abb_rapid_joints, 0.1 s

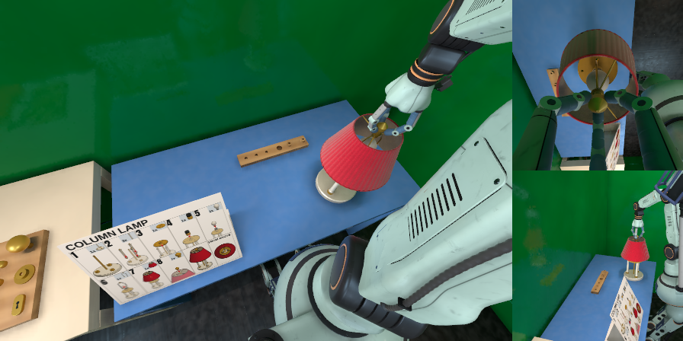R joints 43 1 115 6 59 167, 281 -253 374, 0 0 -100, -84 54 0, 22, tips 0 -19 146, 16 10 146, -16 10 146. Torso joints 280. Base. Head -18 61. Camera 35 189 793, 46 -15 -87, -31 -95 0
MoveAbsJ [42.8,1.0,114.7,6.2,58.8,167.0], vmax, fine, tool0;
g_MoveTo 22.5;
Set_thumb [0.0,-19.2,145.6];
Set_index [16.4,10.5,145.9];
Set_middle [-15.9,10.4,146.5];
Set_torso [280.0];
Set_base [0.0,0.0,0.0];
Set_head [-18.3,60.7];

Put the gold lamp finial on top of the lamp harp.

MoveAbsJ [42.8,0.9,114.6,6.1,59.0,166.5], vmax, fine, tool0;
g_MoveTo 9.0;
Set_thumb [0.0,-18.2,145.6];
Set_index [15.4,10.5,145.9];
Set_middle [-14.9,10.4,146.4];
Set_base [-0.1,0.0,0.0];
Set_head [-18.1,60.7];
